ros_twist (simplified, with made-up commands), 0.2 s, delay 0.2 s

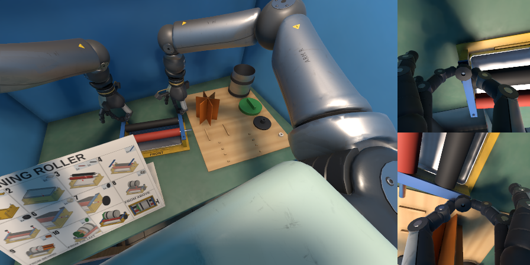R 606 -174 922, 3 3 -100, 98 21 4, 21, tips 0 -21 144, 23 77 145, 0 17 146, -23 87 142. L 671 78 920, 3 6 -100, -49 -87 -6, 21, tips 0 20 145, 23 -78 145, 0 -19 146, -23 -78 145. Base. Head -27 54. Camera 122 -34 1414, 53 -27 -81, -45 -89 0

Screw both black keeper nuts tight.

right_twist: {linear: {x: 0.000, y: 0.000, z: 0.000}, angular: {x: 0.00, y: 0.00, z: -0.02}}
right_gripper: {position: 0.006}
right_thumb: {thumb_x: 0.000, thumb_y: -0.012, thumb_z: 0.005}
right_index: {index_x: 0.000, index_y: 0.000, index_z: 0.000}
right_middle: {middle_x: 0.000, middle_y: 0.018, middle_z: 0.007}
right_ring: {ring_x: 0.000, ring_y: 0.000, ring_z: 0.000}
left_twist: {linear: {x: -0.001, y: -0.002, z: 0.000}, angular: {x: -0.01, y: -0.02, z: -0.03}}
left_gripper: {position: 0.006}
left_thumb: {thumb_x: 0.000, thumb_y: 0.012, thumb_z: 0.005}
left_index: {index_x: 0.000, index_y: 0.000, index_z: 0.000}
left_middle: {middle_x: 0.000, middle_y: -0.019, middle_z: 0.008}
left_ring: {ring_x: 0.000, ring_y: 0.000, ring_z: 0.000}
cmd_vel: {linear: {x: 0.000, y: 0.000}, angular: {z: 0.00}}
head: {pan: 0.00, tilt: 0.00}
